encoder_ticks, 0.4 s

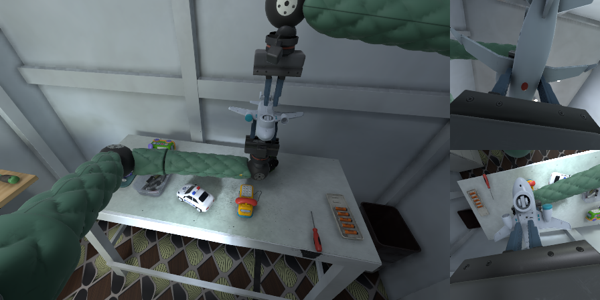R joints 109 35 -86 115 109 -96 80, 630 -32 472, 2 0 -100, -3 100 0, 14. L joints 66 27 -92 106 -114 -96 99, 649 -27 397, 0 0 100, 0 100 0, 51. Torso joints 665. Base. Head 9 39. Camera 148 15 685, 76 13 -64, 16 -99 0
3288,2441,1067,3356,3286,956,2962,14,2803,2355,1002,3254,746,951,3177,51,665,0,0,2048,2155,2492

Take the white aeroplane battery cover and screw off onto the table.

3274,2441,1061,3363,3268,975,2988,14,2804,2355,1002,3254,746,952,3177,41,665,0,0,2048,2155,2491
